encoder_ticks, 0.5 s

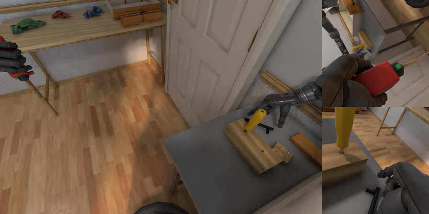R joints 63 53 -62 53 -64 84 111, 491 -381 62, -24 15 -96, 41 91 4, 72, tips 15 -12 123, 15 106 124, 7 44 74, -10 40 66, -22 39 60. L joints 95 80 -77 71 -42 92 28, 463 463 314, 74 -37 -56, 57 78 24, 15, tips 21 -32 123, 24 -74 126, 5 -49 112, -10 -37 102, -21 -40 100. Torso joints 296. Base. Head 5 48. Camera 89 8 582, 64 6 -77, 9 -100 0
2770,2654,1337,2654,1325,3002,3313,72,15,-12,123,15,106,124,7,44,74,-10,40,66,-22,39,60,3131,2958,1169,2860,1569,3094,2361,15,21,-32,123,24,-74,126,5,-49,112,-10,-37,102,-21,-40,100,296,0,0,2048,2104,2594

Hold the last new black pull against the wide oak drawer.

2761,2643,1335,2638,1324,2994,3297,71,15,-12,123,15,106,124,7,44,73,-10,40,66,-22,39,60,3133,2957,1170,2860,1568,3096,2364,1,19,-56,114,23,-63,125,5,-43,107,-10,-32,95,-20,-39,99,296,0,0,2048,2104,2594
